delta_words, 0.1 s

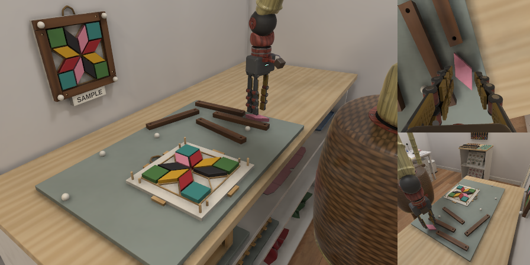R 191 409 964, -1 100 -1, 79 1 61, 38. Base. Camera 477, -2 46 89, 100 4 0

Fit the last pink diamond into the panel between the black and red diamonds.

R down 6 tipaway 1 B500500500
